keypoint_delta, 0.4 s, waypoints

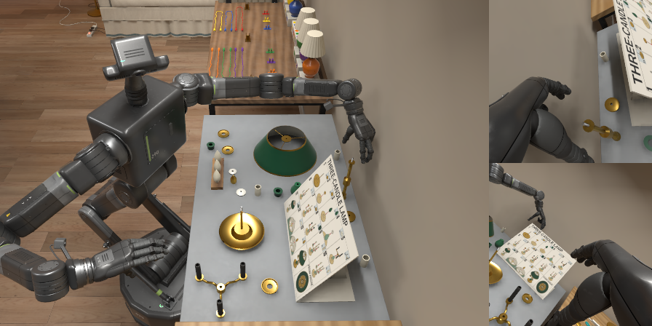R -251 856 553, 57 77 29, 68 -64 35, 96, tips 15 -12 123, 21 106 124, 4 106 125, -13 107 122, -28 104 102. L 397 940 1064, 0 100 0, -46 0 89, 96, tips 15 12 123, 23 -106 124, 6 -106 125, -10 -40 69, -21 -38 65. Base. Camera 1197, 0 69 73, 100 0 0

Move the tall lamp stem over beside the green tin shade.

R500500500 L500505499506499490495499511t500489501i501514501m500511500r500500497l500499496 B500500500
